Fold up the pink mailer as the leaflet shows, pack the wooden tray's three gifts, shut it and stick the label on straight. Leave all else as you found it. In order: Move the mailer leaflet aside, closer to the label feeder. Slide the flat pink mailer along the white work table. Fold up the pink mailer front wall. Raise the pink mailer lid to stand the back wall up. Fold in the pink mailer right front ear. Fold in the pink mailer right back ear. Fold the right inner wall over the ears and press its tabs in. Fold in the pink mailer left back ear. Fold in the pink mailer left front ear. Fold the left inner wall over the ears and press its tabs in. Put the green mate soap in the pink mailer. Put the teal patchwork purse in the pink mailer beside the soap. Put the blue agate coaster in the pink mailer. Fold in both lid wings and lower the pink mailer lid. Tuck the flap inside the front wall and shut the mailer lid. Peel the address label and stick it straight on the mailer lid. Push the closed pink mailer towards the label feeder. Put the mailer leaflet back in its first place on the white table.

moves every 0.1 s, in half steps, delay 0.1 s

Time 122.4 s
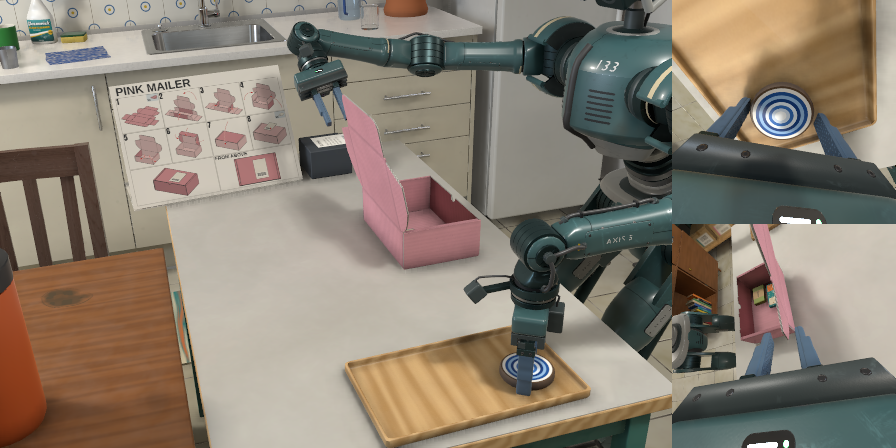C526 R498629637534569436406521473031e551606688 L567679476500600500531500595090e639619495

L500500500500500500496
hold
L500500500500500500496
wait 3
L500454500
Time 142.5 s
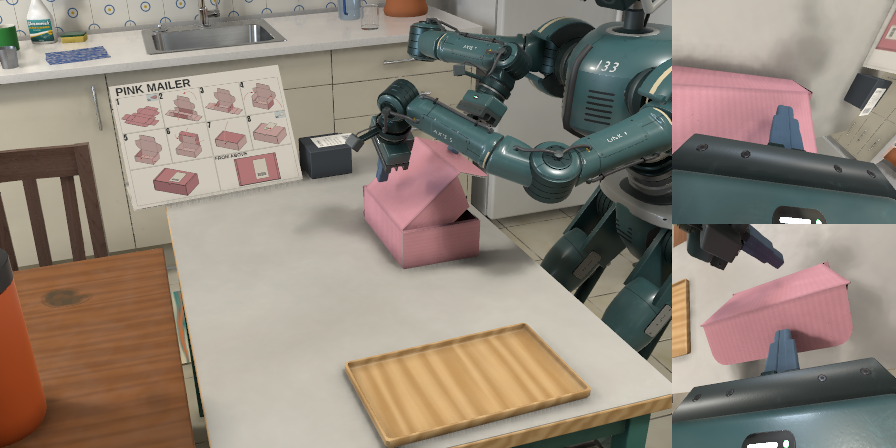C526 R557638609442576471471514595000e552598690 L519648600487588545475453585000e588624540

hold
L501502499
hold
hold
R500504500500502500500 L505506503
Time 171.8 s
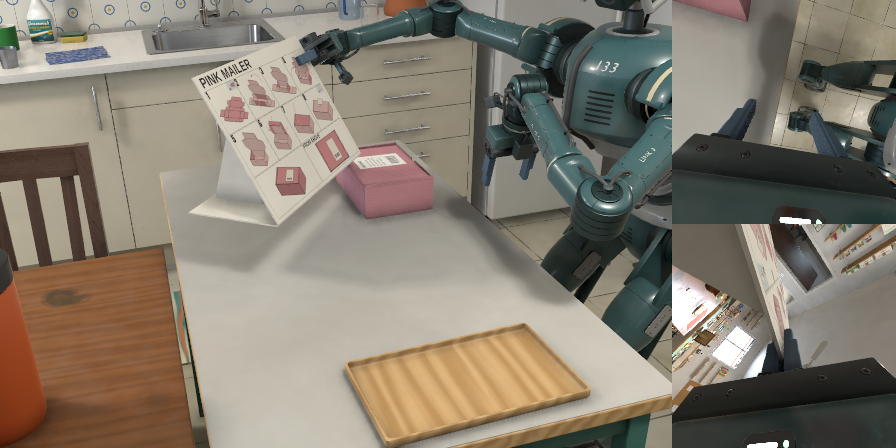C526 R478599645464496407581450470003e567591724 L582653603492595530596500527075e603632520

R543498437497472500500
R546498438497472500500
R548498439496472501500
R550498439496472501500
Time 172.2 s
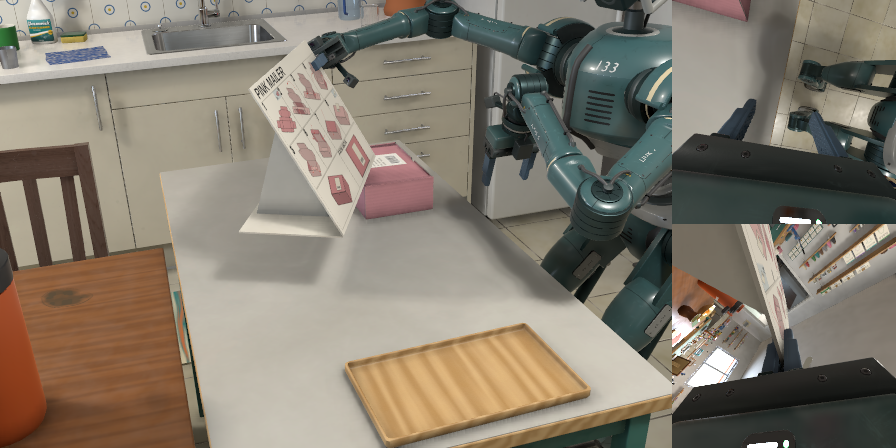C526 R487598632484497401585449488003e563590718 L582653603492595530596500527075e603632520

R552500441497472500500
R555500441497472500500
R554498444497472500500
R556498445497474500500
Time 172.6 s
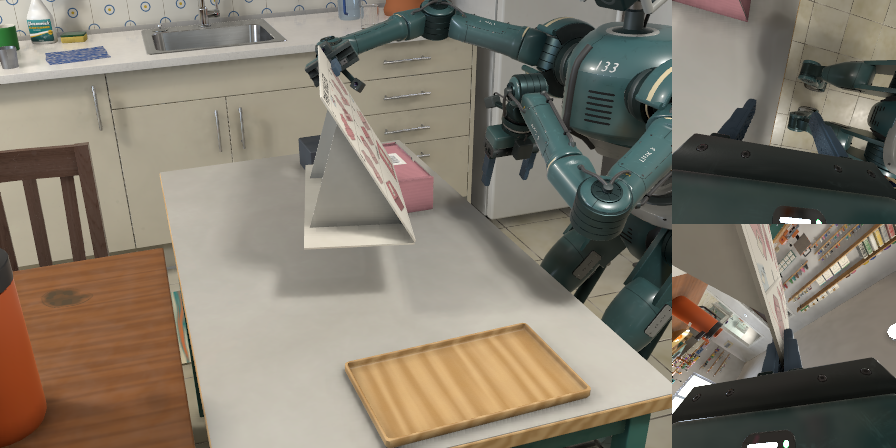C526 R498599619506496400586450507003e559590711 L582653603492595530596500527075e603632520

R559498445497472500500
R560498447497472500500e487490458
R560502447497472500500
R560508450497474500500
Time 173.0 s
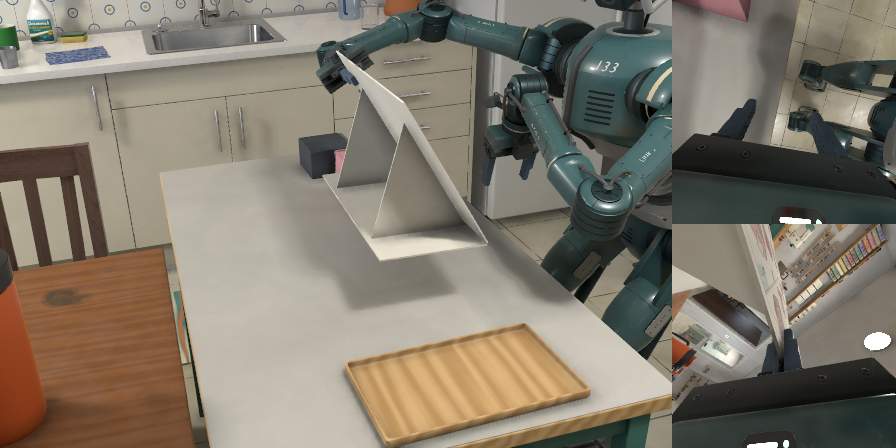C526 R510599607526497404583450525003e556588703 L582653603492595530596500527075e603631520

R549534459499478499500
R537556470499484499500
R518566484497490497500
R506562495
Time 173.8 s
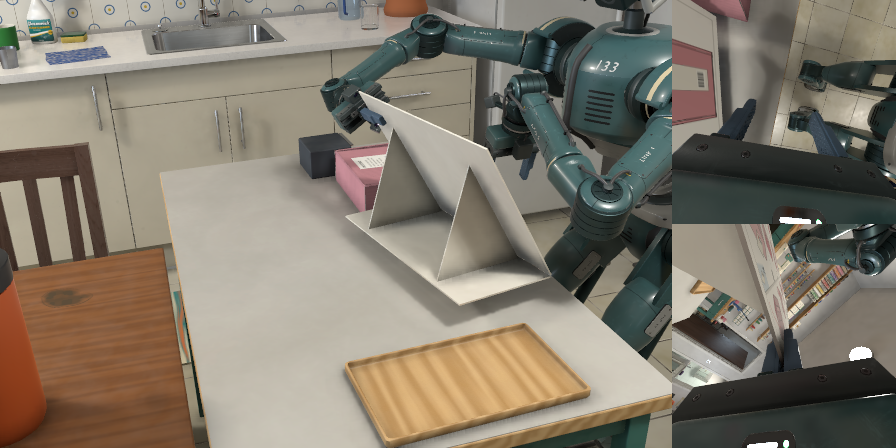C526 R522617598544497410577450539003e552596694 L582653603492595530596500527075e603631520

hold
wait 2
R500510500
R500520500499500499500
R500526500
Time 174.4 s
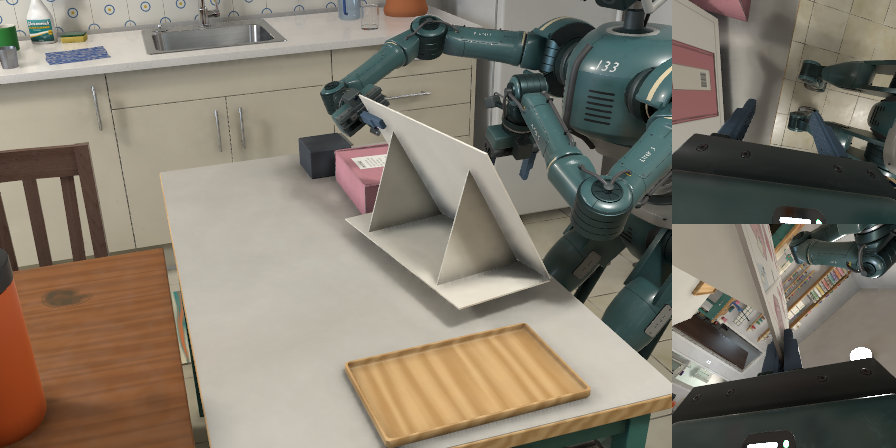C526 R522618598544497410577450539003e552597693 L582653603492595530596500527075e603631520

R500524500499500499500
R500522500499500499500
R500518500
R500512500
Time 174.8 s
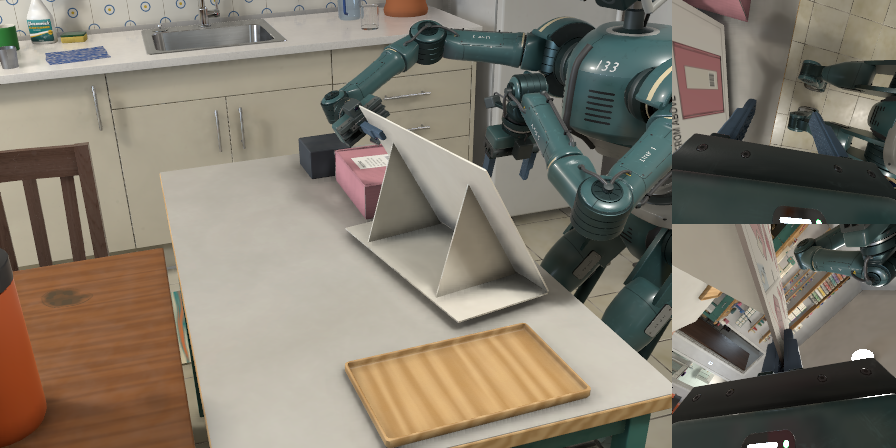C526 R522624598544498410577450539003e552600693 L582653603492595530596500527075e603631520

R500508500
R500504500
hold
hold
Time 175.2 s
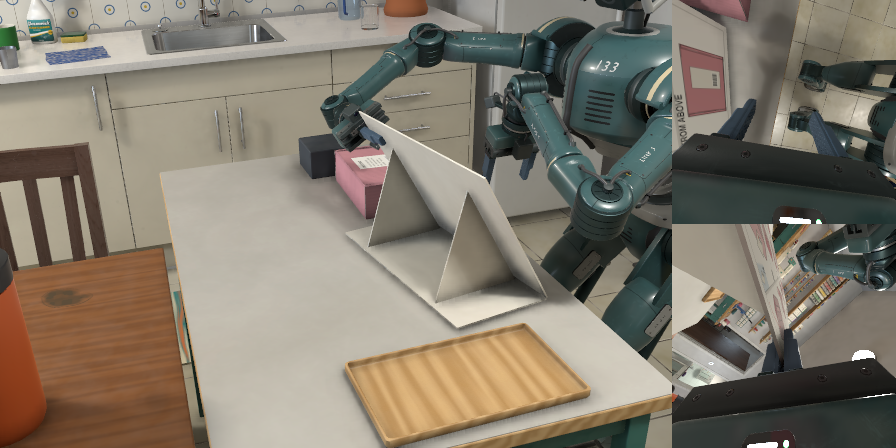C526 R522626598544498410577450538003e552601692 L582653603492595530596500527075e603631520

hold
R501500501
R501504501
R500506500
R500506500
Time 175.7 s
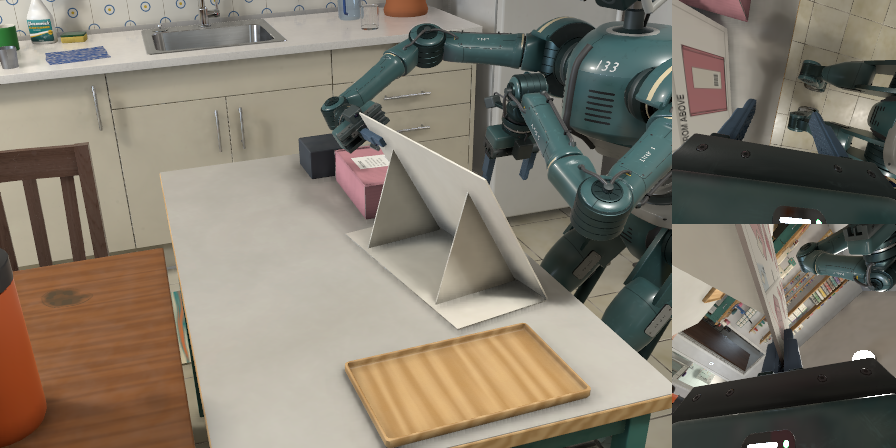C526 R522627598543498410577450538003e552601692 L582653603492595530596500527075e603631520

R500498500
R501498501
hold
hold
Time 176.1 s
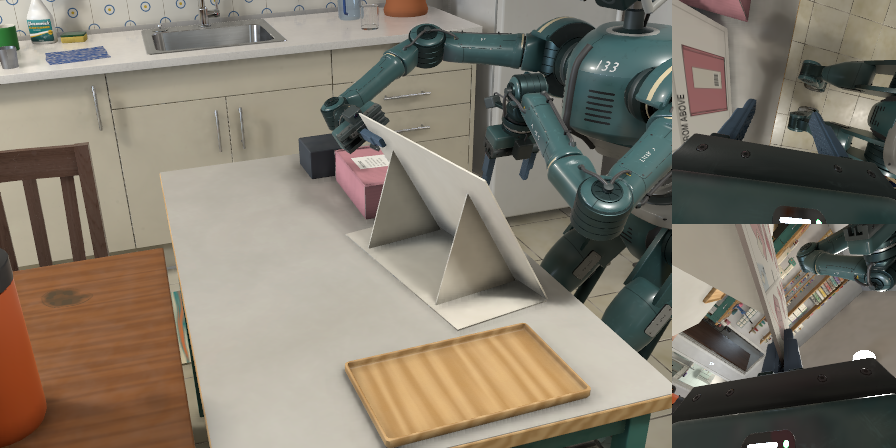C526 R522627598543498410577449538003e552601692 L582653603492595530596500527075e603631520

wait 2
R500500500501500501532
hold
R501500499
hold
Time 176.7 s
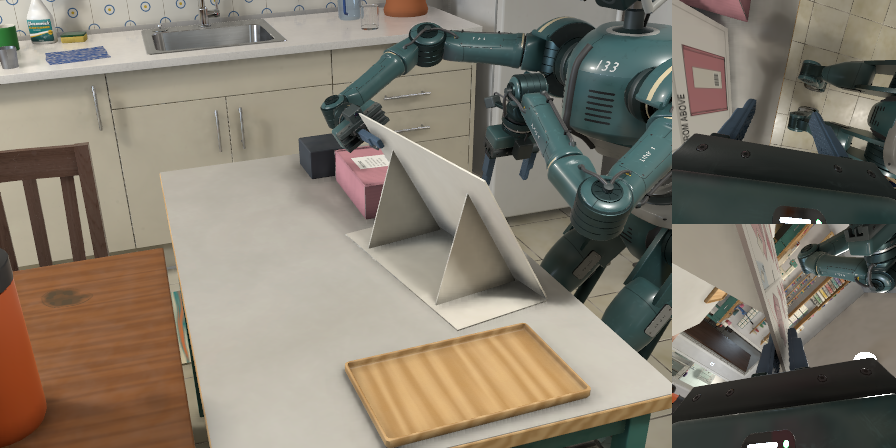C526 R522627598543500410578450538017e552601692 L582653603492595530596500527075e603631520

hold
hold
R494500511
R482500537
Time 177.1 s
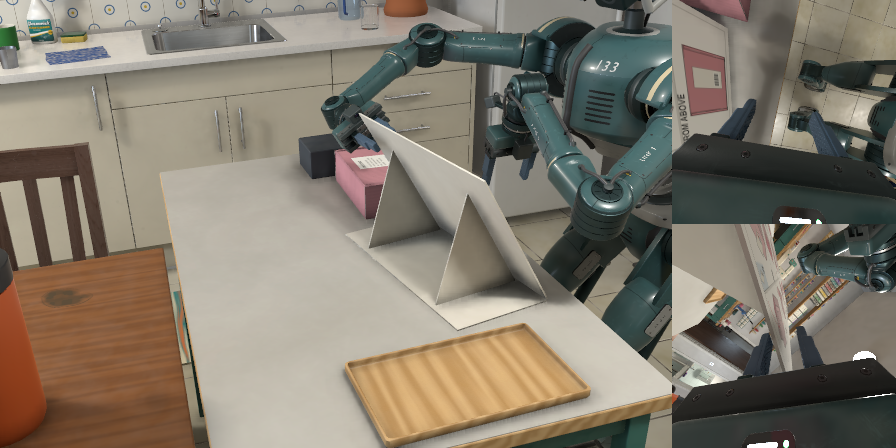C526 R522627598544499410578450538035e552601692 L582653603492595530596500527075e603631520

R472500559
R469500568
R475496568500500500506
R482492570
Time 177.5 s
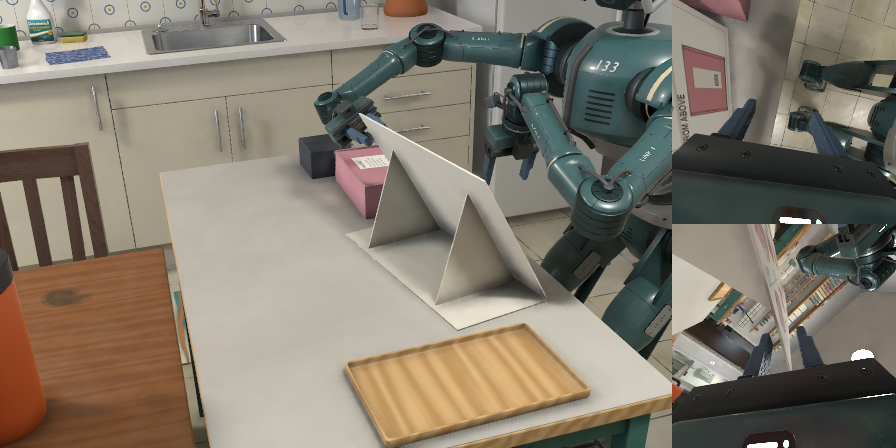C526 R517627608543499410578450538035e552602696 L582653603492595530596500527075e603631520

R492486569500500500512
R499484559
R504484547500498500503
R505486536
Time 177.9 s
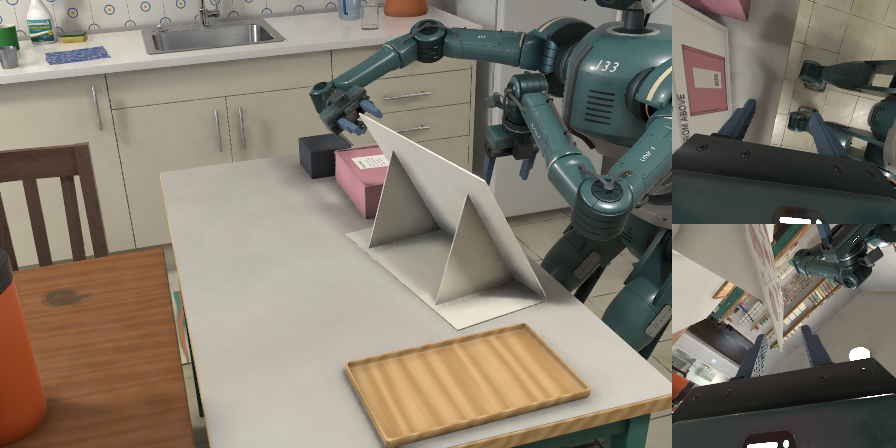C526 R515625622543499410578450538047e554600703 L582653603492595530596500527075e603631520

R504492526
R502496511
R500498503
hold
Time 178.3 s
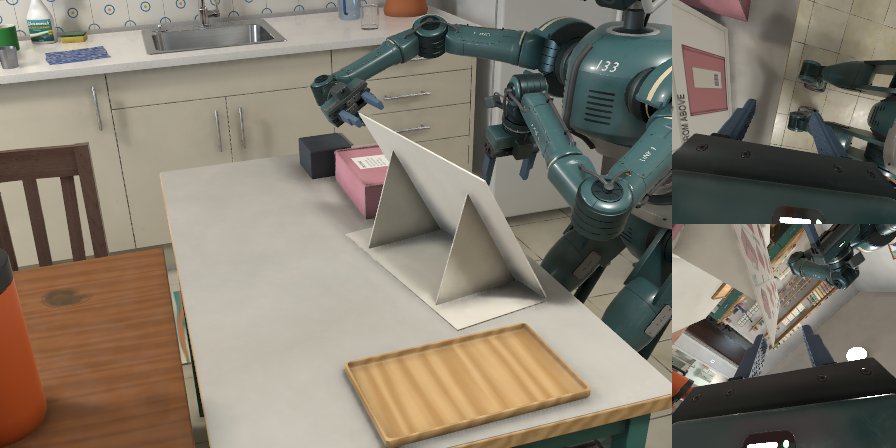C526 R516623628544499410578450538051e556599707 L582653603492595530596500527075e603631520

hold
hold
hold
hold
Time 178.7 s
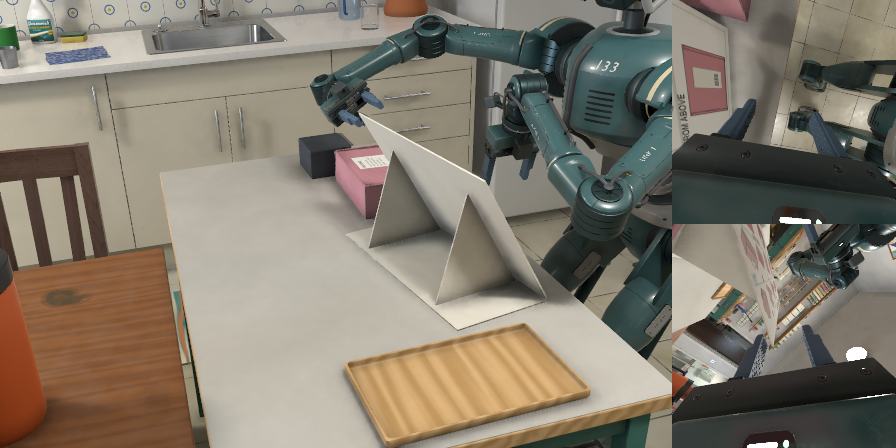C526 R515623628544499410577450538051e556599707 L582653603492595530596500527075e603631520

hold
hold
hold
hold
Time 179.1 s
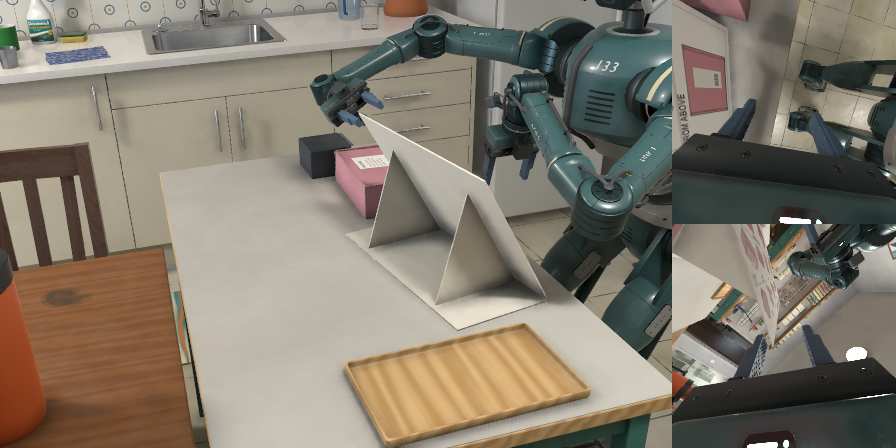C526 R515623628544499410577450538051e556599707 L582653603492595530596500527075e603631520

done
